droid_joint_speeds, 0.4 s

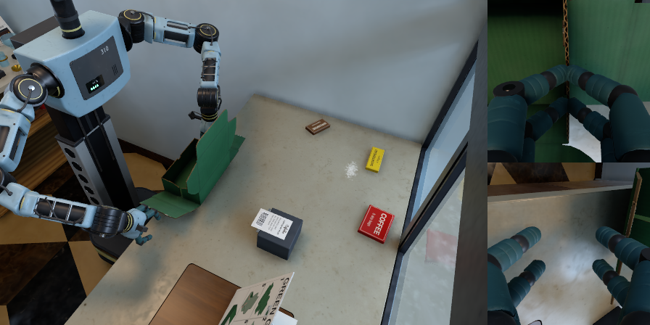R joints 39 65 -55 91 103 -68 -79, 453 -277 62, 0 53 -85, 0 85 53, 49, tips 19 -33 131, 19 33 131, -19 33 131, -19 -33 131. L joints 73 39 -92 101 74 -80 -26, 451 131 77, 0 0 -100, 0 100 0, 0, tips 18 3 130, 19 -6 130, -19 -6 130, -19 4 130. Torso joints 794. Base. Camera 1007 -689 1024, -31 61 -73, 89 46 0

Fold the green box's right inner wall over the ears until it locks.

[0.20, -0.09, -0.07, 0.34, -0.16, -0.03, 0.51, 0.46, 0.000, -0.011, 0.000, 0.000, 0.015, 0.000, 0.000, 0.013, 0.000, 0.000, -0.012, 0.000, 0.00, 0.00, 0.00, 0.00, 0.00, 0.00, 0.00, 1.00, 0.000, 0.000, 0.000, 0.000, 0.000, 0.000, 0.000, 0.000, 0.000, 0.000, 0.000, 0.000, 0.000, 0.000, 0.000, 0.000]
